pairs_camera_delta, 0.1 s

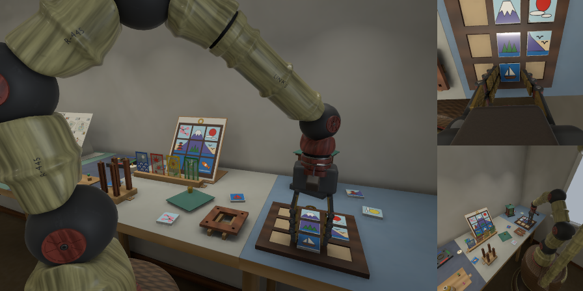R 225 217 556, 2 97 24, 92 8 -39, 56. Base. Camera 1210, -2 -97 -24

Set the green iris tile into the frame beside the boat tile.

position x=+0 y=-13 z=-3 rotation rx=+0.4 ry=+0.1 rz=-0.3 grip=+10
